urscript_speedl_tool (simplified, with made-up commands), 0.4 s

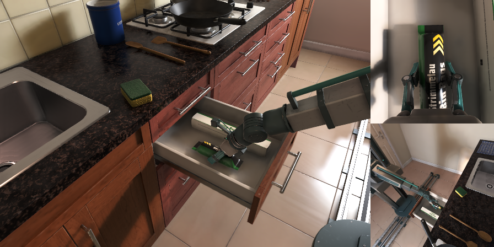R 95 694 634, -44 84 31, 57 0 82, 49. Base. Camera 714, -2 65 76, 100 3 0

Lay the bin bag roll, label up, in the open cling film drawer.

speedl(in_tool([0.000, 0.000, 0.000, 0.00, 0.00, 0.00]), a=5)
rq_move(53)
set_base([0.000, 0.000, 0.000])
